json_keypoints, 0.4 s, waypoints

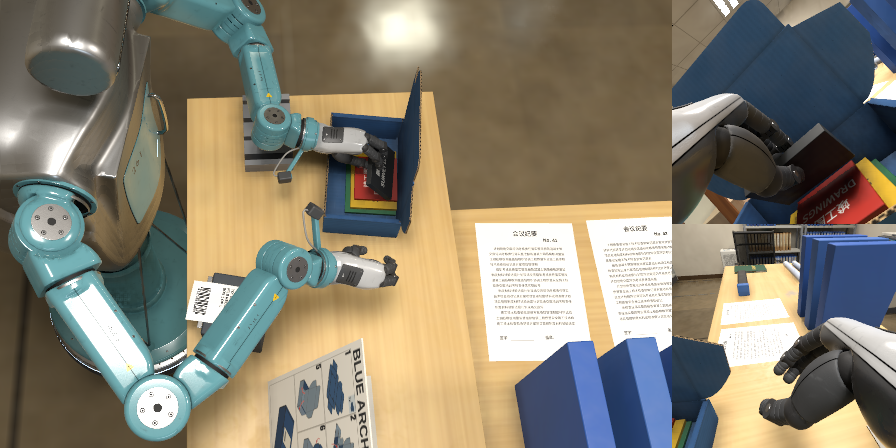R 573 -138 178, 24 60 -77, 92 -38 0, 30, tips 15 24 124, 21 69 125, 4 70 125. L 565 97 93, 65 3 -76, -75 -3 -66, 7, tips 15 -34 124, 22 -55 125, 4 -56 126. Base. Camera 476 -663 1453, 2 41 -91, 99 10 6
{"right": {"points": [543.7, -209.7, 269.9, 549.6, -128.6, 178.1, 596.2, -147.8, 178.0], "thumb": [15.1, 24.0, 124.3], "index": [20.8, 69.1, 124.9], "middle": [4.5, 69.7, 125.0]}, "left": {"points": [486.2, 93.2, 183.3, 554.5, 96.3, 83.8, 574.9, 97.2, 101.5], "thumb": [15.0, -33.7, 124.4], "index": [21.7, -55.1, 125.3], "middle": [3.8, -56.2, 125.5]}, "base": [0.0, 0.0, 0.000]}

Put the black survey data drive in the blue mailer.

{"right": {"points": [543.2, -209.0, 270.6, 548.6, -128.1, 178.5, 595.2, -147.2, 178.3], "thumb": [15.2, 23.8, 124.5]}, "left": {"points": [489.5, 93.7, 170.7, 561.2, 96.8, 74.1, 576.2, 97.4, 87.3], "thumb": [16.3, -49.3, 119.4], "index": [20.5, -44.5, 120.9], "middle": [4.1, -50.9, 123.2]}}
